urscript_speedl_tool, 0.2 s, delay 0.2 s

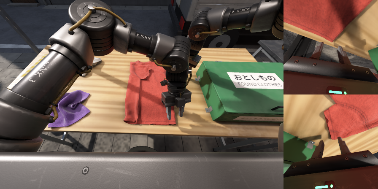R 265 456 498, 14 97 19, -80 0 60, 45. L 153 455 194, 11 89 -44, 97 -1 23, 47. Base. Head 0 56. Camera 1317, 0 83 56, 100 0 0

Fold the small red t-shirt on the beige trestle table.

speedl(in_tool([0.010, -0.003, 0.052, 0.00, 0.00, 0.00]), a=5) # right
rq_move(150) # right
speedl(in_tool([0.023, 0.009, 0.044, 0.01, -0.01, -0.02]), a=5) # left
rq_move(147) # left
set_base([0.000, 0.000, 0.00])
set_head([0.00, 0.00])
